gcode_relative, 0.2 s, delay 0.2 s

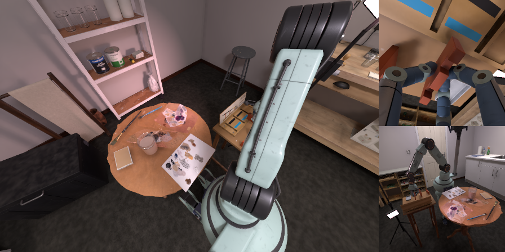R 85 -474 51, -2 -8 -100, -6 -99 8, 6, tips 0 -15 145, 6 7 143, -5 7 142. Base. Head -45 55. Camera 31 160 665, 41 -41 -82, -71 -71 0

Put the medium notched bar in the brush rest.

G91 G1 X23.5 Y10.5 Z-7.4 A-1.9 B0.3 C1.2 S9.4
